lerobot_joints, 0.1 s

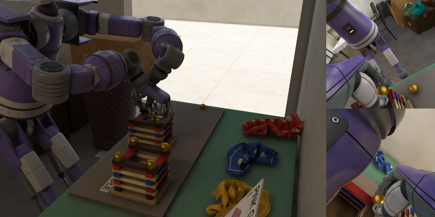R joints 101 31 -88 111 41 -80 78, 515 -24 141, 0 0 -100, 99 10 0, 17, tips 15 31 124, 24 63 126, 5 63 125, -10 42 56. L joints 109 26 -96 85 119 -97 -115, 417 76 140, 0 0 -100, 99 10 0, 18, tips 15 -31 124, 23 -63 125, 6 -64 125, -10 -42 56. Torso joints 445. Base. Camera 922 -1007 634, -34 85 -39, 93 37 1
{"right_j1.pos": 100.7, "right_j2.pos": 31.0, "right_j3.pos": -87.9, "right_j4.pos": 111.3, "right_j5.pos": 41.1, "right_j6.pos": -80.3, "right_j7.pos": 77.7, "right_grip.pos": 18, "right_thumb_x.pos": 15.5, "right_thumb_y.pos": 30.6, "right_thumb_z.pos": 123.8, "right_index_x.pos": 23.6, "right_index_y.pos": 62.8, "right_index_z.pos": 125.6, "right_middle_x.pos": 5.3, "right_middle_y.pos": 63.1, "right_middle_z.pos": 124.9, "right_ring_x.pos": -9.8, "right_ring_y.pos": 42.5, "right_ring_z.pos": 56.5, "left_j1.pos": 109.2, "left_j2.pos": 25.9, "left_j3.pos": -95.8, "left_j4.pos": 84.8, "left_j5.pos": 119.5, "left_j6.pos": -97.3, "left_j7.pos": -115.0, "left_grip.pos": 19, "left_thumb_x.pos": 15.3, "left_thumb_y.pos": -30.6, "left_thumb_z.pos": 123.8, "left_index_x.pos": 23.5, "left_index_y.pos": -63.4, "left_index_z.pos": 124.9, "left_middle_x.pos": 6.4, "left_middle_y.pos": -63.6, "left_middle_z.pos": 125.0, "left_ring_x.pos": -9.9, "left_ring_y.pos": -42.4, "left_ring_z.pos": 56.0, "t1.pos": 444.9, "forward.pos": 0.0, "left.pos": 0.0, "turn_left.pos": 0.0}

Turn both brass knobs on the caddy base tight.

{"right_j1.pos": 101.3, "right_j2.pos": 34.1, "right_j3.pos": -88.0, "right_j4.pos": 111.3, "right_j5.pos": 44.8, "right_j6.pos": -71.9, "right_j7.pos": 65.4, "right_grip.pos": 18, "right_thumb_x.pos": 15.5, "right_thumb_y.pos": 29.5, "right_thumb_z.pos": 123.8, "right_index_x.pos": 23.6, "right_index_y.pos": 63.8, "right_index_z.pos": 125.7, "right_middle_x.pos": 5.3, "right_middle_y.pos": 64.1, "right_middle_z.pos": 124.9, "right_ring_x.pos": -9.7, "right_ring_y.pos": 42.1, "right_ring_z.pos": 56.7, "left_j1.pos": 108.4, "left_j2.pos": 29.4, "left_j3.pos": -94.4, "left_j4.pos": 86.9, "left_j5.pos": 120.7, "left_j6.pos": -92.3, "left_j7.pos": -106.2, "left_grip.pos": 18, "left_thumb_x.pos": 15.3, "left_thumb_y.pos": -29.6, "left_thumb_z.pos": 123.8, "left_index_x.pos": 23.5, "left_index_y.pos": -64.4, "left_index_z.pos": 124.9, "left_middle_x.pos": 6.4, "left_middle_y.pos": -64.6, "left_middle_z.pos": 125.0, "left_ring_x.pos": -9.8, "left_ring_y.pos": -42.0, "left_ring_z.pos": 56.7, "t1.pos": 444.9, "forward.pos": -0.1, "left.pos": 0.0, "turn_left.pos": 0.0}
